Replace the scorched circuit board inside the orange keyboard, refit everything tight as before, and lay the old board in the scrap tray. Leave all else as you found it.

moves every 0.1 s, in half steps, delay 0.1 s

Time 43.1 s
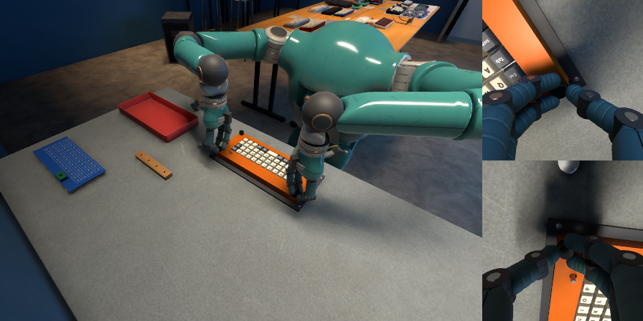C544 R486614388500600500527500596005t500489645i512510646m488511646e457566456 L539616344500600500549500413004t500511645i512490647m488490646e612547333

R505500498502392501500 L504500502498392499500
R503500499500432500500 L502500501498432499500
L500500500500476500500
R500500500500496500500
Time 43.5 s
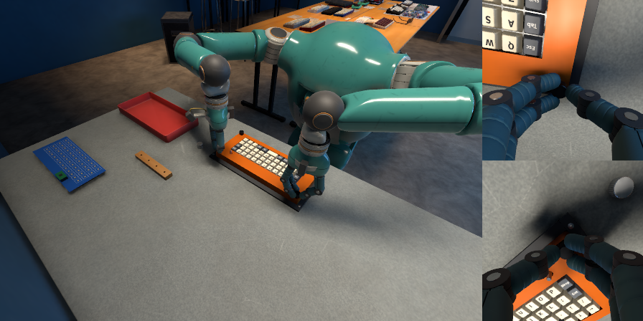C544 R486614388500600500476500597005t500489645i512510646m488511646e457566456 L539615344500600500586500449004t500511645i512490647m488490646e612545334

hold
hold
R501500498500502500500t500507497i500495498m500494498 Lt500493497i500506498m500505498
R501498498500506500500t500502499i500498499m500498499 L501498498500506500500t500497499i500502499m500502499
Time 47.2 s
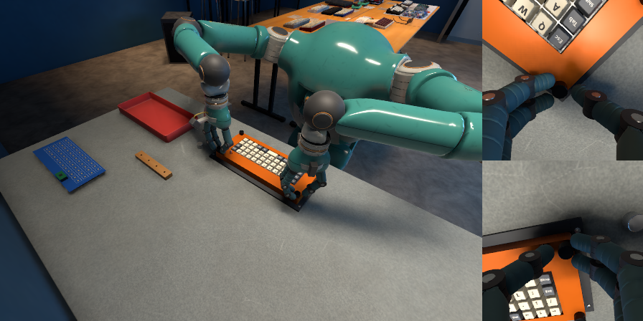C544 R486614388500600500432500573016t500483646i512516646m488516647e458556457 L539615344500600500600500500016t500517645i512484646m488484647e612559330

Rt500505500i500495500m500495500 Lt500495500i500504500m500505500
hold
Rt500505500m500495500 Lt500495500i500505500m500505500
Rt500505500i500495500m500499500 Lt500495500i500505500m500505500
Rt500501500i500495500 Lt500499500i500501500m500501500
Rt500503498i500498499m500496498 Lt500496498i500503499m500504498
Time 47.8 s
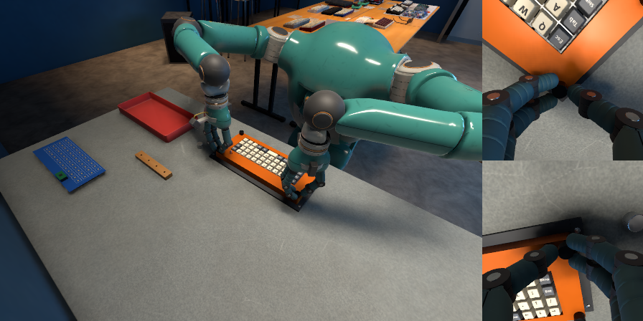C544 R486614388500600500432500573008t500488646i512511647m488513647e458556457 L539615344500600500600500500007t500513646i512488647m488488647e612559330

Rt500507497i500496498m500493498 Lt500492496i500505497m500507497
Rt500509496i500495497m500492497 Lt500489495i500508496m500509496
R502500501500474500500 L500500500500474500500
R502500501500428500500 L499500502500426500500
R501500503500394500500 L498500504500394500500t500492496i500506498m500507497e496488503
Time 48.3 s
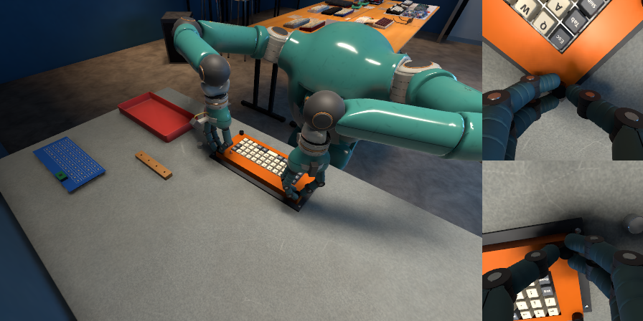C544 R486614388500600500421500562006t500489645i512510646m488512647e458557457 L539616345500600500599500516005t500512645i512490646m488489646e612559330

R501500503502384501500i500495498 L498500504500386500500t500493497i500504499m500505498
R500500504502384501500t500509496i500494498m500492497 L499500502500384500500t500492497i500505499m500506498
R500500504501384498500t500510496m500491497e498506504 L497500501500384500500t500491496i500506498m500507497
R498500504501384498500t500511495i500493497 L497500501500384500500t500490496i500507497m500508497
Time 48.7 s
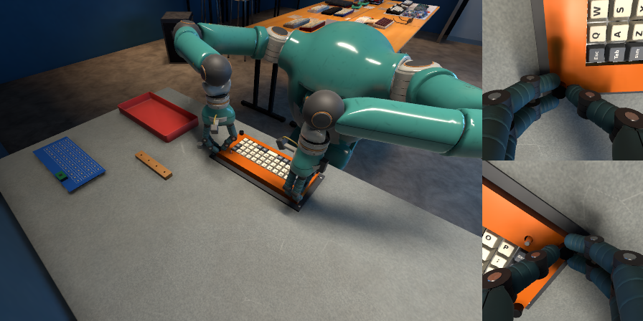C544 R487614388500600500402500480005t500489645i512510646m488512647e457559458 L539616345500600500552500586005t500511645i512489646m488489646e612557331

R496500503503382499500 L497500501500382500500t500491496m500507497e498484504
R496500503502382501500e499504502 L497500501501384498500t500490496m500508497
R496500503500382500500 L498500499501384498500
R495500502501382498500 L496500498500382500500
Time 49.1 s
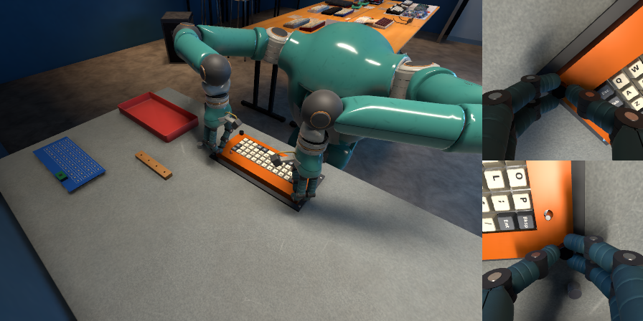C544 R487614389500600500454500411005t500489645i512509646m488512647e457560458 L538616345500600500467500594005t500511645i512490646m488489646e611555331

R496500500501382498500e497504501 L496500498498382499500t500492497i500505498m500507498
R494500499502384501500 L499500497498384499500t500491496i500506498m500508497
R495500497502384501500 L499500497500384500500t500490496
R495500497500382500500 L499500497500382500500t500492496i500506498m500507497e504488502
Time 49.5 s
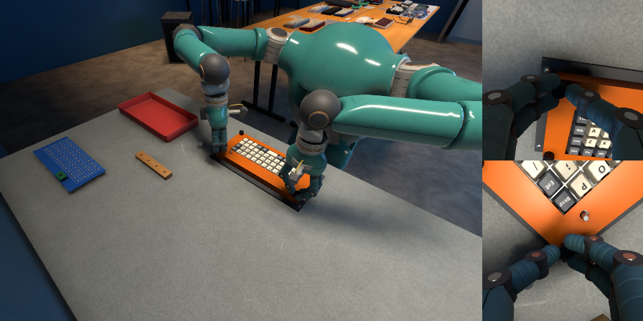C544 R486614389500600500540500408005t500489645i512510646m488512647e457562458 L538615345500600500406500534005t500511645i512490646m488489646e611554332

R496500495501384498500 L499500497500384500500t500491496m500508497
R497500496501384498500 L501500498500384500500t500490496i500507498
R498500495500382500500e501502498 L502500496500382500500t500492497i500506498m500507498
R498500495500382500500 L501500498500384500500t500493497i500505498m500506498
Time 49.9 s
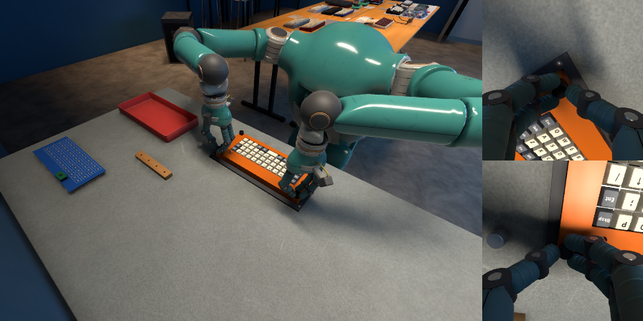C544 R485614389500600500593500463005t500489645i512510646m488512647e456563458 L538615344500600500409500459005t500511645i512490646m488490646e611552332

R500500496502384501500 L501500498500386500500t500492497
R501500494502384501500 L503500499500382500500t500491496i500506497m500508497
R503500495501384498500 L503500499500384500500t500490495i500507497e502486505
R504500497501384498500e500504496 L503500499500384500500t500490496
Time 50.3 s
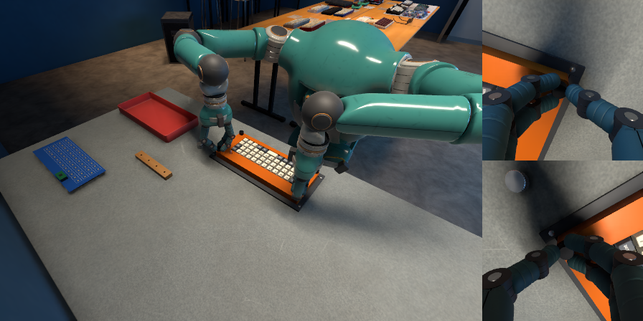C544 R485614388500600500582500558005t500489645i512510646m488512647e457566457 L539615344500600500485500401005t500511645i512490646m488490647e612549333

R504498497500382500500 L503500499501382498500
R504500497500382500500 L502500501501384498500e501486503
R505500498500384500500 L502500501498384499500
R504500500500410500500 L502500501498410499500t500493498i500504499m500506498
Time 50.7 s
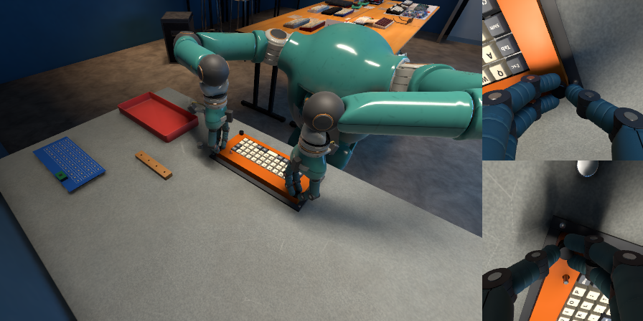C544 R486614388500600500507500600005t500489645i512510646m488512647e457566456 L539615344500600500567500425005t500511645i512490646m488490647e612546334

R503500499500454500500 L502500501500456500500t500493497
hold
hold
R500500500500502500500t500507497i500495498m500492497 Lt500495498i500504499m500505498
